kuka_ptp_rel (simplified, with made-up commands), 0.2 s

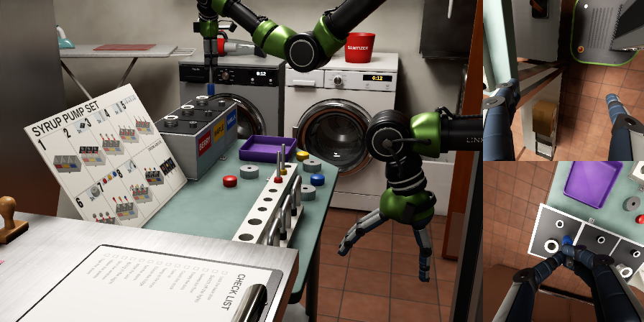R joints 18 40 82 -29 -93 -141, 661 -462 1064, -1 0 -100, -41 91 0, 0, tips 0 -4 145, 12 6 146, -12 5 146. L joints -4 -53 138 1 -110 3, 131 218 846, 25 0 -97, -97 3 -25, 126, tips 0 75 145, 12 -74 147, -12 -74 147. Torso joints 661. Base. Camera 181 1076 1340, 23 -91 -34, -97 -24 -1

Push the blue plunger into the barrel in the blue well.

R: PTP_REL {A1 0.52, A2 3.07, A3 -6.86, A4 -0.18, A5 3.21, A6 2.08}
L: PTP_REL {A1 0.05, A2 -0.06, A3 0.03, A4 -0.02, A5 0.05, A6 -0.05}
